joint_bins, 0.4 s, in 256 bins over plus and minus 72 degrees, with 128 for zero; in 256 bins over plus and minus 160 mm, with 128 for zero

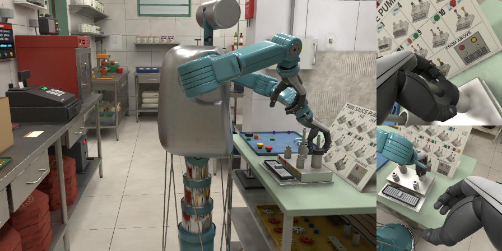R joints 96 107 -73 134 -63 77 -145, 258 -323 334, -35 43 -83, 94 13 -33, 40, tips 15 19 125, 21 74 125, 4 74 125. L joints 75 -14 -93 68 36 -92 103, 475 -121 123, 1 -2 -100, -95 -30 -1, 43, tips 15 -16 124, 24 -74 126, 6 -75 125. Torso joints 402. Base. Camera -53 -1414 529, 1 97 -23, 100 -1 0

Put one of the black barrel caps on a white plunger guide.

128 128 128 128 128 128 128 107 128 128 128 128 128 128 128 128 128 128 142 128 145 126 147 101 76 128 128 128 128 128 128 128 128 128 128 128 128 128
